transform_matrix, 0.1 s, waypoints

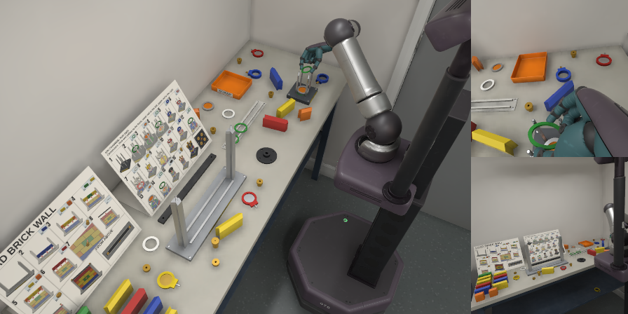R 465 -338 146, 2 69 -72, 97 -19 -16, 23, tips 15 20 124, 15 72 125, 6 43 72, -10 41 65, -22 39 58. Base. Camera 1 1083 1258, 32 -56 -76, -86 -50 0
matrix: 0.247 0.969 0.020 0.465 0.698 -0.192 0.690 -0.338 0.672 -0.157 -0.724 0.146; gripper: 0.023; thumb: 0.015 0.020 0.124; index: 0.015 0.072 0.125; middle: 0.006 0.043 0.072; ring: -0.010 0.041 0.065; little: -0.022 0.039 0.058
base: 0.000 0.000 0.000

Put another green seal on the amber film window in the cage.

matrix: 0.247 0.969 0.019 0.465 0.698 -0.192 0.690 -0.338 0.672 -0.157 -0.724 0.128; gripper: 0.019; thumb: 0.015 0.021 0.124; index: 0.014 0.070 0.125; middle: 0.006 0.043 0.073; ring: -0.010 0.040 0.064; little: -0.021 0.039 0.059
